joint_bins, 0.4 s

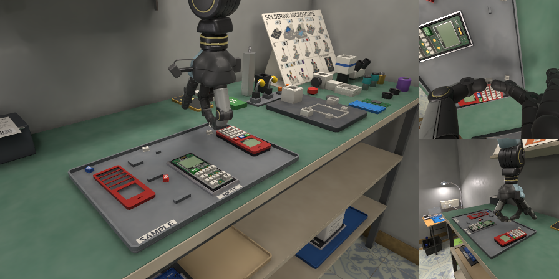R joints 62 75 15 93 -54 18 34, 474 -497 57, 2 -2 -100, 76 -65 3, 8, tips 0 -17 158, 30 119 162, 0 14 160, -30 121 161. Torso joints 851. Camera 170 102 345, 41 -80 -44, -89 -46 0

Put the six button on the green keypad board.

129 123 127 157 71 115 42 10 128 128 128 128 128 128 128 128 128 128 128 128 128
